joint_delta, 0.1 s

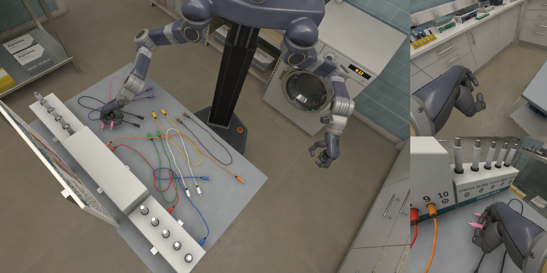R joints 94 55 -93 102 18 -73 102, 455 -491 27, 41 9 -91, 15 -99 -3, 2, tips 18 34 106, 18 57 108, 7 44 67, -10 40 60, -21 39 54. L joints 101 63 -81 113 59 -65 51, 443 399 131, 24 -35 -91, -82 -57 0, 9, tips 17 -30 106, 18 -65 108, 7 -43 74, -10 -40 66, -21 -39 60. Torso joints 580. Base. Camera 920 -46 982, -48 -2 -88, -22 97 10

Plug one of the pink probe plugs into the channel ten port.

R423519575494529389557498t500505498i501494497m500500497r500501497l500500498 L500499499500499501500501t500500500i500500500m500500500r500500500l500500500 B500500500
